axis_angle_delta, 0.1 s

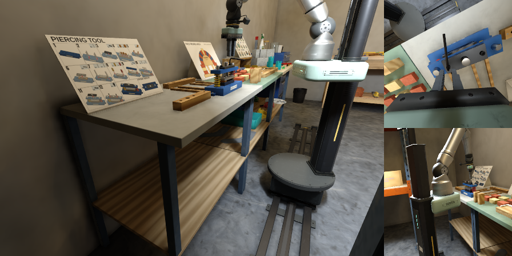R 517 167 1001, 2 -1 -100, 65 76 0, 18. Base. Camera 523 1250 1020, 18 -91 -38, -98 -18 -3

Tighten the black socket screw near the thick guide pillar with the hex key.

position: -0.1 0.2 -1.3; rotation: -0.57 -0.69 0.46 3.3
base: 0.0 0.0 0.0
